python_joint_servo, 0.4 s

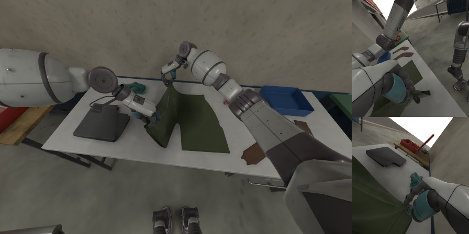R joints 75 19 -48 63 76 -75 -48, 846 -28 942, 0 -1 -100, 23 97 -1, 0, tips 25 55 150, 39 71 155, 7 66 153. L joints 117 55 -115 127 111 -43 -44, 464 88 1021, 0 -1 -100, 18 98 -1, 0, tips 15 -54 151, 30 -62 152, 9 -71 158. Torso joints 522. Base. Head -6 54. Camera 156 -7 1486, 58 -6 -81, -10 -100 0
right.servo_j([1.312, 0.325, -0.842, 1.107, 1.328, -1.305, -0.838])
right.gripper.move(0.000)
right.move_thumb(0.025, 0.055, 0.150)
right.move_index(0.039, 0.071, 0.155)
right.move_middle(0.007, 0.066, 0.153)
left.servo_j([2.046, 0.965, -2.010, 2.215, 1.939, -0.744, -0.769])
left.gripper.move(0.000)
left.move_thumb(0.015, -0.054, 0.151)
left.move_index(0.030, -0.062, 0.152)
left.move_middle(0.009, -0.071, 0.158)
torso.move(0.522)
base.move(0.000, 0.000, 0.000)
head.move(-0.100, 0.951)

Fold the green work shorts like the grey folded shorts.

right.servo_j([1.307, 0.382, -0.819, 1.158, 1.355, -1.342, -0.854])
right.move_thumb(0.026, 0.081, 0.137)
right.move_index(0.029, 0.047, 0.144)
right.move_middle(0.007, 0.057, 0.149)
left.servo_j([2.091, 0.856, -2.004, 2.240, 1.908, -0.697, -0.627])
left.move_thumb(0.026, -0.085, 0.136)
left.move_index(0.029, -0.045, 0.144)
left.move_middle(0.007, -0.051, 0.147)
torso.move(0.521)
head.move(-0.097, 0.949)
